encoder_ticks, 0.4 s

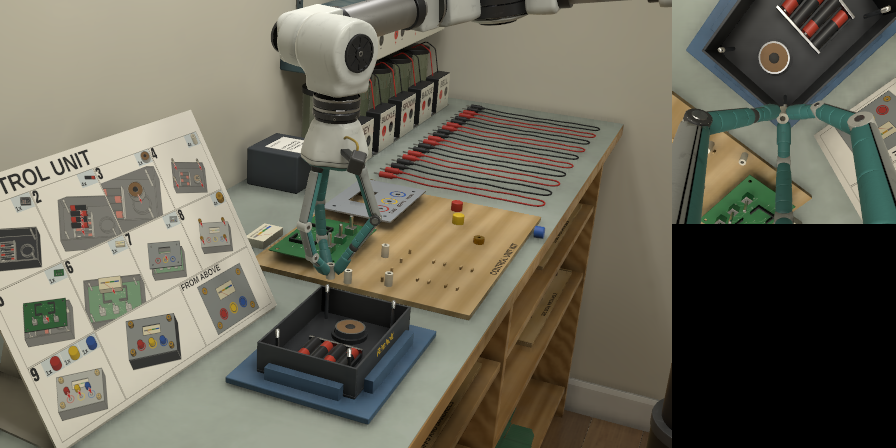R joints 81 5 -94 73 -97 83 -125, 503 133 96, -1 0 -100, 97 23 -1, 7, tips 0 -11 199, 7 5 199, -9 5 199. Torso joints 458. Base. Camera 45 1179 616, 37 -85 -37, -91 -41 5
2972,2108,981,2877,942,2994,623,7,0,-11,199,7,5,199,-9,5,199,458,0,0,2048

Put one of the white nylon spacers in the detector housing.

2966,2104,978,2867,939,2988,618,0,0,-1,196,-4,-4,194,3,-2,194,458,0,0,2048
